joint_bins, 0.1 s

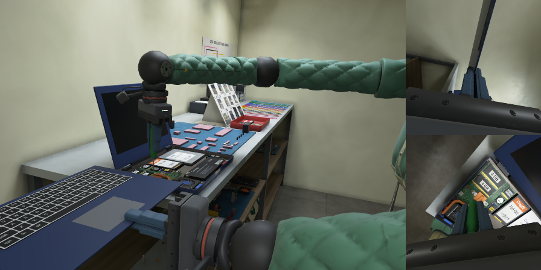R joints 90 -3 -89 69 -91 90 -165, 808 293 112, 0 0 -100, 84 -54 0, 17. L joints 61 98 -92 123 -56 -39 48, 653 614 87, 100 0 0, 0 0 100, 3. Torso joints 593. Base. Camera 392 999 343, 35 -91 -23, -93 -37 6

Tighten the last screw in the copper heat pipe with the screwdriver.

128 128 128 128 128 128 128 0 128 128 128 128 128 128 128 0 128 128 128 128
